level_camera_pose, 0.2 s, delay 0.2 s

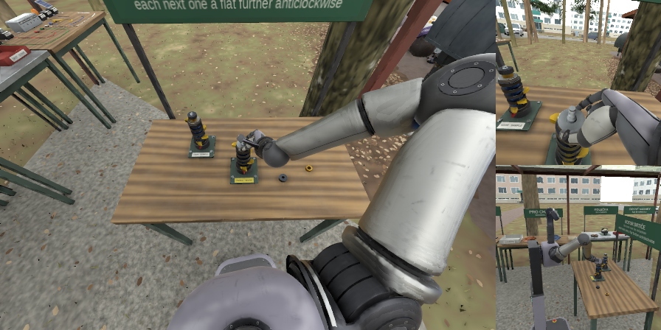R -14 453 390, -64 73 25, 36 0 93, 27, tips 13 12 105, 13 65 106, 5 38 53, -8 36 46. Base. Head -11 57. Camera 627, 0 84 55, 100 0 0
R497613348436573525536500593027t500500500i500500500m500500500r500500500 B500500500 E500500

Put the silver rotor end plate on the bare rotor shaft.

R497614347436573525536500593033t500495500i500505500
